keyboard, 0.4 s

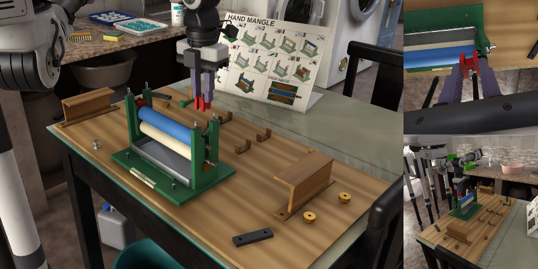R 1 363 828, 1 100 -2, 78 -2 -62, 24. Base. Camera 609, 0 49 87, 100 0 0

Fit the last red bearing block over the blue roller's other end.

> d3 f13 s33 e7 x24
